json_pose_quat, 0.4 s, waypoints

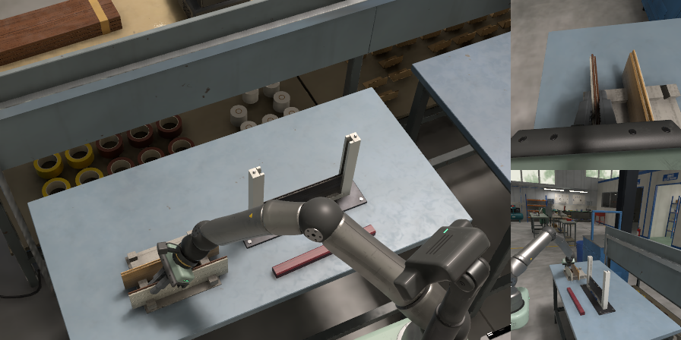R 478 578 824, -2 71 -71, 100 2 0, 10. Base. Camera -431 686 2505, 55 -24 -80, -39 -92 1
{"arm": {"position": [0.478, 0.578, 0.824], "rotation": [0.274, -0.645, -0.661, -0.268], "gripper": 0.010}, "base": [0.000, 0.000, 0.000]}

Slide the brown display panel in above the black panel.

{"arm": {"position": [0.478, 0.579, 0.865], "gripper": 0.000}}
